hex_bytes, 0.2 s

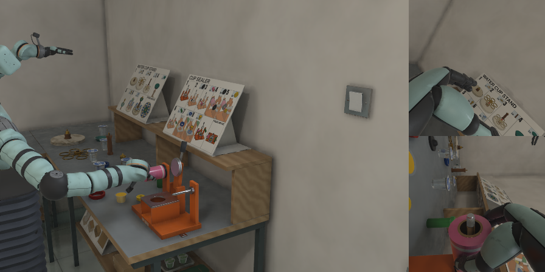R -213 579 1510, 47 63 62, -48 -41 78, 46, tips 14 9 105, 18 68 105, 4 68 105. L -665 133 1990, 99 15 7, 7 -4 -100, 81, tips 13 10 103, 18 -89 104, 3 -89 105. Base. Camera 731, 0 27 96, 100 0 0

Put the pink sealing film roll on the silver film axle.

8008008008008008006357FB6B584080F8E48207FE89781D800800800800800800000800800800800800800800800800800800800
